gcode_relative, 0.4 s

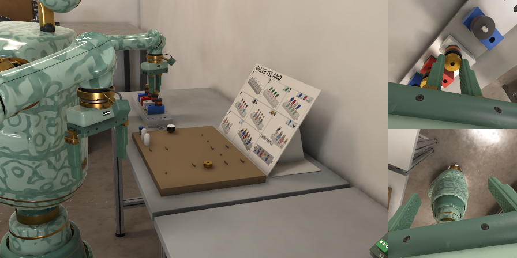R 311 -340 182, 0 0 -100, -50 -86 0, 110. L 278 596 91, 0 0 -100, -63 -77 0, 24. Base. Camera 530 -1057 520, -5 94 -34, 100 6 3

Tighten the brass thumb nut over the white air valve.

T2 G91 G1 X0.0 Y0.0 Z-0.4 A0.0 B0.1 C-50.8 S0.1
